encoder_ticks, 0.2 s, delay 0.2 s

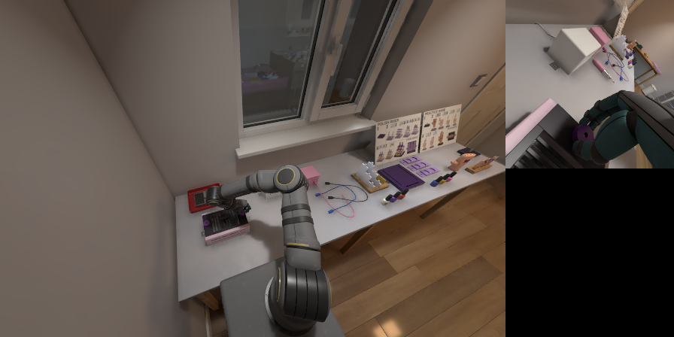R joints 28 71 61 101 91 -93 -20, 455 37 90, 1 1 -100, -3 -100 -1, 20, tips 11 22 104, 20 53 105, 6 56 104. Torso joints 583. Base. Camera 18 132 818, 68 -24 -70, -33 -94 0
2361,2859,2739,3201,3081,994,1821,20,11,22,104,20,53,105,6,56,104,583,0,0,2048

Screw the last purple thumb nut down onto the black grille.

2323,2959,2746,2889,3401,895,2229,5,13,39,99,18,45,102,5,50,102,584,0,0,2048
